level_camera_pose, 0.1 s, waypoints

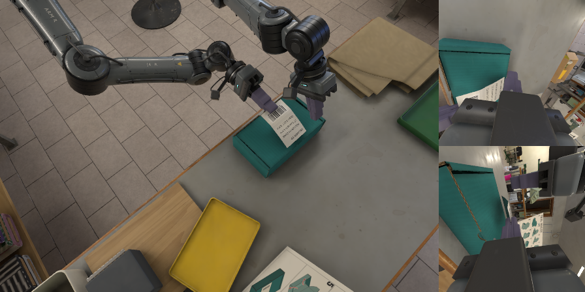R 102 603 376, 64 17 -75, 11 -99 -13, 0. L 216 594 350, 29 90 -34, 58 -44 -68, 0. Base. Camera 722, -6 91 41, 100 6 0
R525651344564517425511401487000 L554648337529590466558456432000 B500500500

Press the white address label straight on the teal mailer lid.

R525653344564517425511401487000 L548650333 B501500500
